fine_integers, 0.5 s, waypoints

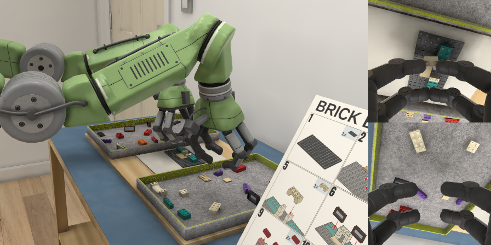R 525 -229 101, 22 11 -97, -42 91 0, 24, tips 18 -20 131, 18 20 130, -18 20 130, -18 -20 131. L 548 17 55, 3 -15 -99, 97 23 -1, 10, tips 18 14 131, 18 -12 131, -18 -6 130, -18 6 130. Base. Camera 113 -865 425, 43 85 -31, 89 -45 1
52461,-22905,10079,-6269,28328,830,2361,1842,-1980,13083,1842,1981,13030,-1842,2001,13042,-1842,-1951,13087,54803,1704,5459,18682,23741,-1563,969,1821,1389,13137,1842,-1180,13103,-1842,-575,12983,-1842,596,12957,0,0,0

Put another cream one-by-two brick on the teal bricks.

52459,-22930,10067,-6273,28331,853,2422,1842,-1992,13014,1842,2048,13050,-1842,2029,13054,-1842,-1957,13096,56132,-535,4622,21266,21528,-1685,0,1821,939,12938,1842,-480,12753,-1842,-175,12832,-1842,196,12806,13,-4,-1
